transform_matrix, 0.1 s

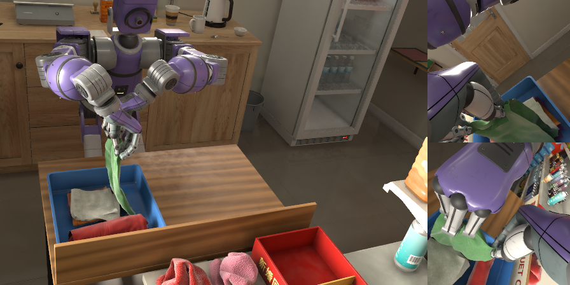R 647 -145 246, 8 -13 -99, 1 99 -13, 0, tips 15 40 125, 19 53 126, 4 49 126, -13 47 122. L 557 -142 243, 10 -13 -99, 1 99 -13, 0, tips 12 -37 125, 17 -50 125, 4 -52 126, -12 -47 122. Base. Camera 1634 -404 927, -75 41 -52, 39 91 16
right matrix: -0.996 0.006 0.084 0.647 -0.005 0.991 -0.134 -0.145 -0.084 -0.134 -0.987 0.246; gripper: 0.000; thumb: 0.015 0.040 0.125; index: 0.019 0.053 0.126; middle: 0.004 0.049 0.126; ring: -0.013 0.047 0.122
left matrix: -0.995 0.009 0.104 0.557 -0.005 0.991 -0.133 -0.142 -0.104 -0.133 -0.986 0.243; gripper: 0.000; thumb: 0.012 -0.037 0.125; index: 0.017 -0.050 0.125; middle: 0.004 -0.052 0.126; ring: -0.012 -0.047 0.122
base: 0.000 0.000 0.000

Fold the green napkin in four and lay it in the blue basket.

right matrix: -0.996 0.008 0.089 0.646 -0.006 0.989 -0.146 -0.158 -0.089 -0.146 -0.985 0.242; thumb: 0.017 0.063 0.116; index: 0.019 0.038 0.121; middle: 0.005 0.041 0.122; ring: -0.013 0.047 0.121
left matrix: -0.994 0.010 0.109 0.556 -0.007 0.989 -0.148 -0.155 -0.109 -0.148 -0.983 0.239; thumb: 0.017 -0.063 0.115; index: 0.019 -0.036 0.120; middle: 0.005 -0.044 0.122
